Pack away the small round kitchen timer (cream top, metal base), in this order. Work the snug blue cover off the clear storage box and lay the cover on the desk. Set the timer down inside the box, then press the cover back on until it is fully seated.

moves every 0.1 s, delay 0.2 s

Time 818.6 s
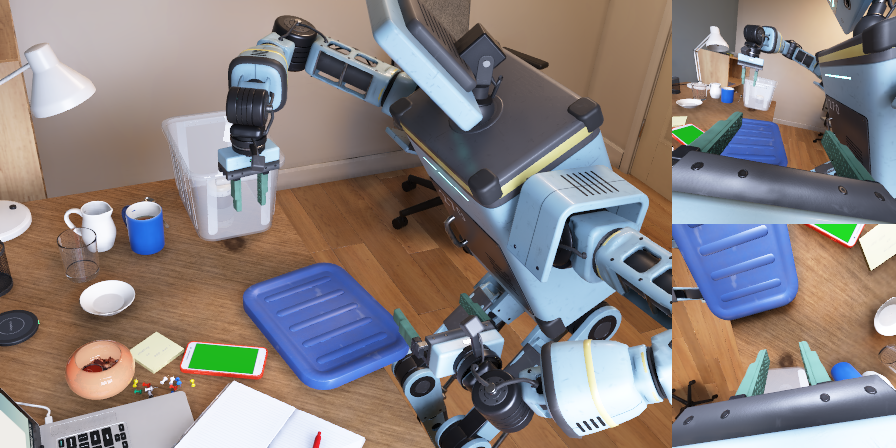C533 R471708570500600500414500450042e484646643 L549695487463500593593500537110e633654426

R516518453
R516518453
R516518453499499500500e498507454
R516518453e501508454
R514516459500499500500e504506458
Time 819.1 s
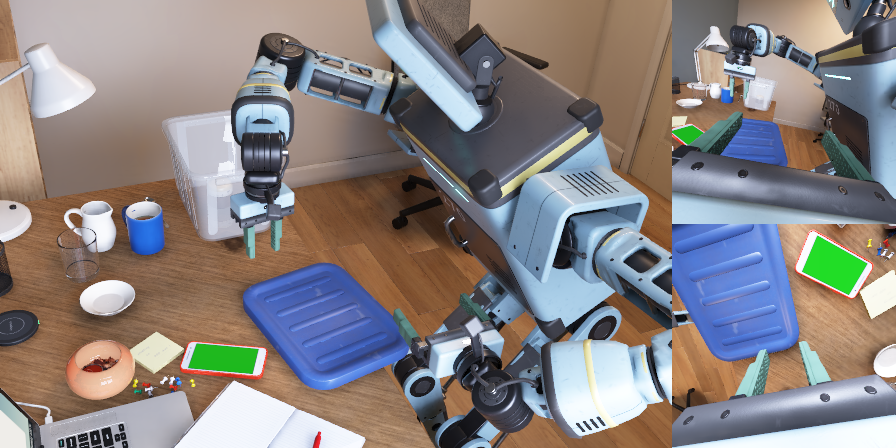C533 R479718544500600501414500449042e481649618 L549695487463500593593500537110e633654426

R511513468e504508467
R506506479e503506479
R503503491e501503493
hold
hold
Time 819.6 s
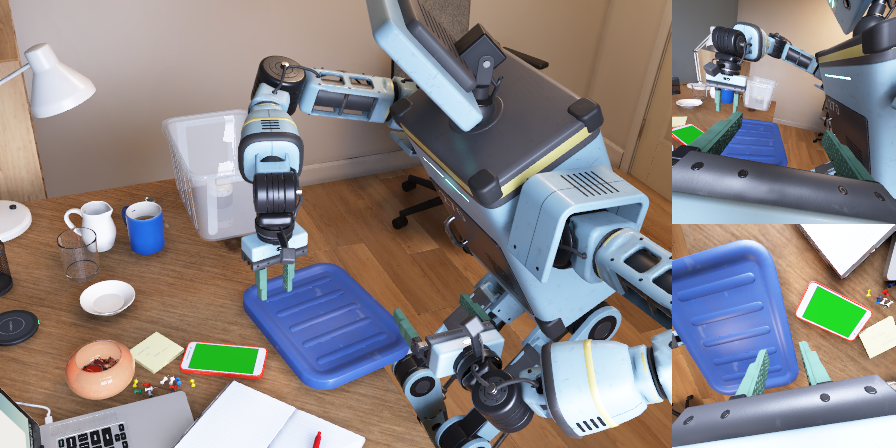C533 R485724527500600501415500447042e482653602 L549695487464500593593500536110e634654426

hold
hold
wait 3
R500515501
R500532501
R500544500
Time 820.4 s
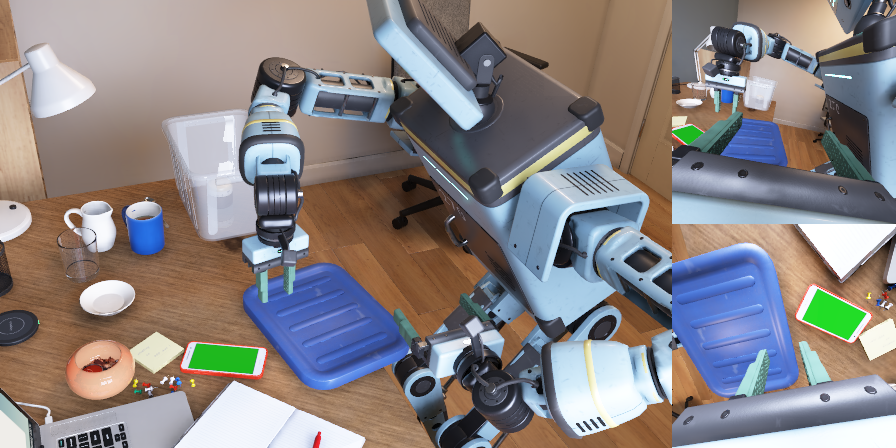C533 R485725527500600500415500447042e482654602 L549695487463500593593500537110e634654426

R500545500
R501538500e500518494
R500528500
R499515500
hold
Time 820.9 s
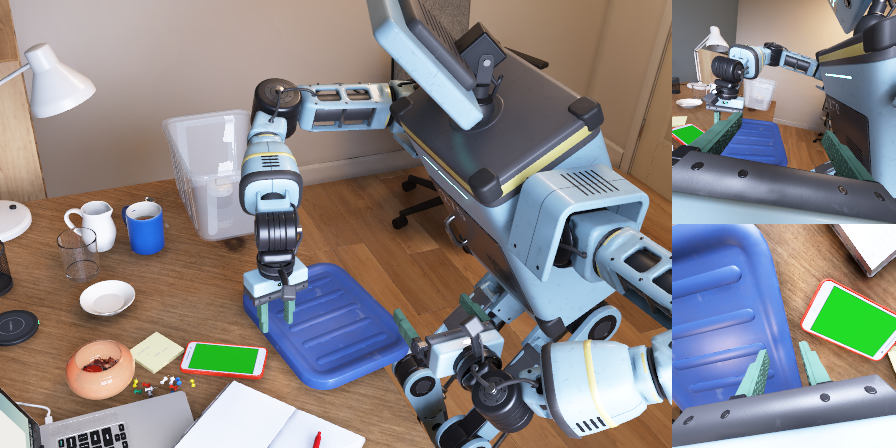C533 R485746527500600500415500447042e481664599 L549694487463500593593500537110e634654426

hold
R500501500500500500460
R500501500500500500460
R500501500499500500460
R500501500500500500472
R500501500500500500500
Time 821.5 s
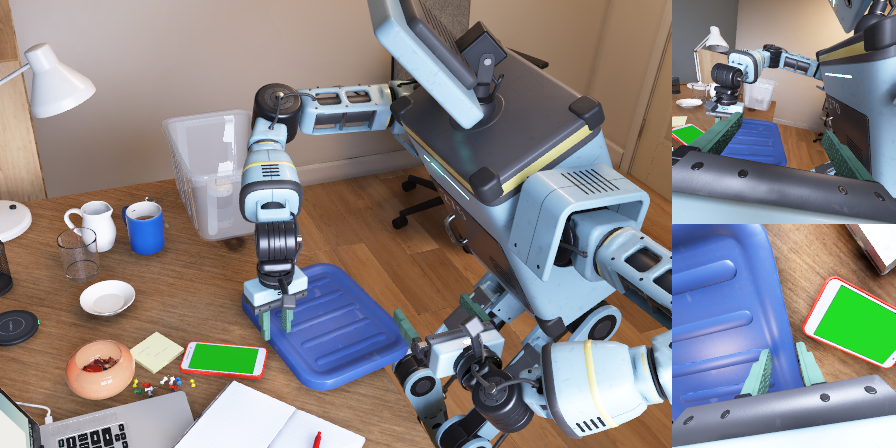C533 R485748527500600500415500447022e481665599 L549695487463500593593500537110e634654426

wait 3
R500499500
R500488500499500501500
R500475500498500503500
R501460501498500503500
R501452502499500502500
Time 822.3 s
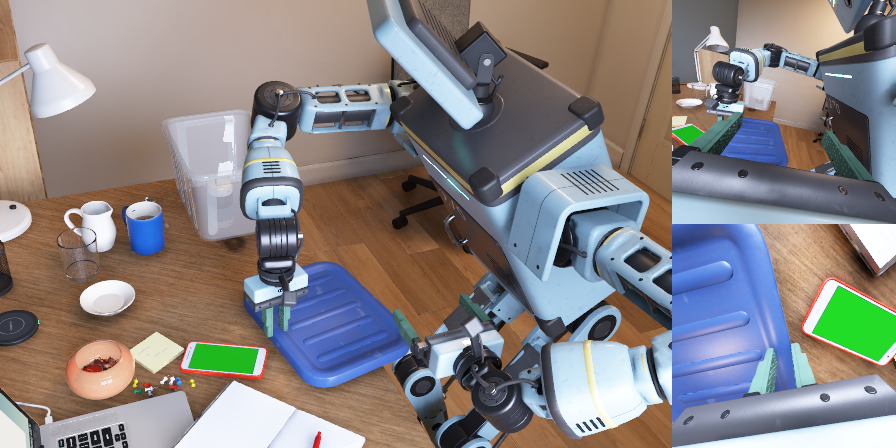C533 R485743527498600498415497447022e481662601 L549695487463500593593500537110e634654426

R496449508499500501500
R492451516499501501500e502470521
R487455524499501501500
R483459530500501501500
R481461533500502501500
